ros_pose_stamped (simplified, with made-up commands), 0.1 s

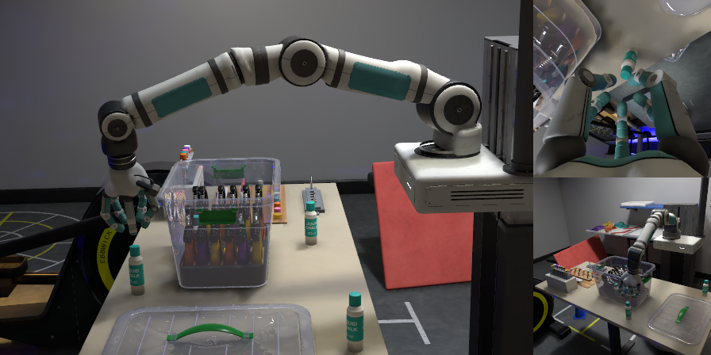R 774 67 175, -2 -25 -97, 99 -10 1, 38, tips 0 -27 147, 26 -8 147, 15 22 147, -16 22 146, -26 -9 147. Base. Camera 436 1735 718, 2 -97 -26, -100 -1 -3
pose: {position: {x: 0.7744, y: 0.0674, z: 0.1751}, orientation: {x: 0.737, y: 0.664, z: -0.091, w: 0.088}}
gripper: {position: 0.0381}
thumb: {thumb_x: 0.0000, thumb_y: -0.0272, thumb_z: 0.1466}
index: {index_x: 0.0255, index_y: -0.0084, index_z: 0.1469}
middle: {middle_x: 0.0155, middle_y: 0.0219, middle_z: 0.1466}
ring: {ring_x: -0.0158, ring_y: 0.0220, ring_z: 0.1465}
little: {little_x: -0.0256, little_y: -0.0086, little_z: 0.1471}
base: {forward: 0.0000, left: 0.0000, turn_left: 0.000}

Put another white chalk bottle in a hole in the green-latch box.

pose: {position: {x: 0.7756, y: 0.0623, z: 0.1338}, orientation: {x: 0.737, y: 0.664, z: -0.086, w: 0.087}}
thumb: {thumb_x: 0.0000, thumb_y: -0.0275, thumb_z: 0.1466}
index: {index_x: 0.0256, index_y: -0.0085, index_z: 0.1469}
middle: {middle_x: 0.0155, middle_y: 0.0221, middle_z: 0.1465}
ring: {ring_x: -0.0158, ring_y: 0.0221, ring_z: 0.1465}
little: {little_x: -0.0257, little_y: -0.0088, little_z: 0.1471}
base: {forward: 0.0001, left: -0.0001, turn_left: 0.000}
